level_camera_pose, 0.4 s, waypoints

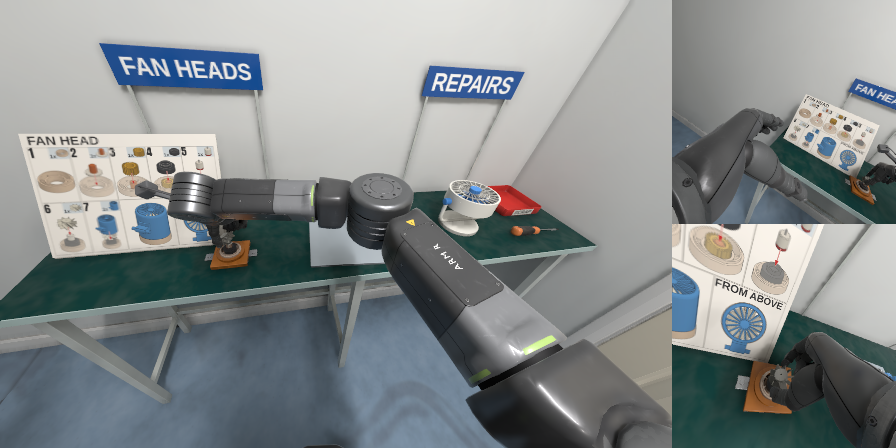R -261 410 425, -18 98 2, 10 0 100, 22, tips 15 20 124, 15 71 125, 7 44 67, -10 40 59, -21 39 54. L -523 198 13, 34 50 79, 84 22 -50, 96, tips 15 12 123, 21 -106 124, 4 -106 125, -13 -107 122, -28 -104 102. Base. Head -25 32. Camera 483, 4 64 77, 100 -7 0
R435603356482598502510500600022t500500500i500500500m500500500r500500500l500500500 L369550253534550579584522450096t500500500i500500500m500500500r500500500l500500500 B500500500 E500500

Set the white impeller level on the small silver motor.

R440600358453588504510501600007t501510498i502490498m500501497r500501498l500501498
